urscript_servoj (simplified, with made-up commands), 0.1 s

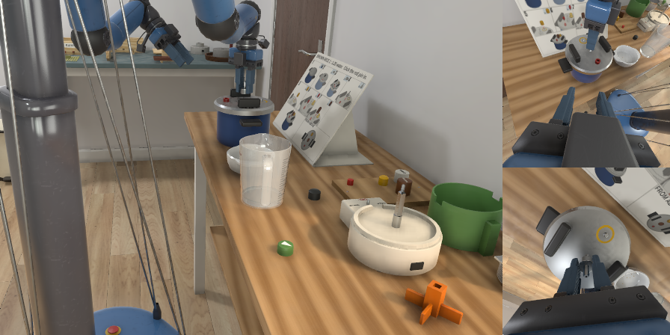R joints -32 33 63 0 -96 -163, 548 74 173, 0 0 -100, 25 -97 0, 25. L joints 33 6 102 51 -109 -84, 469 272 237, 28 -69 -67, -93 -37 -1, 42. Torso joints 839. Base. Camera -483 -931 488, 68 63 -37, 69 -72 5
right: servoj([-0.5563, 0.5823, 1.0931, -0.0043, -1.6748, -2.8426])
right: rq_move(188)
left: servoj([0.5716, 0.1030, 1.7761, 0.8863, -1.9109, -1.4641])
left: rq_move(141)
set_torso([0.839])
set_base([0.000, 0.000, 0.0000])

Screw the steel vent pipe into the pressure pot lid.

right: rq_move(255)
set_base([0.000, 0.000, 0.0002])
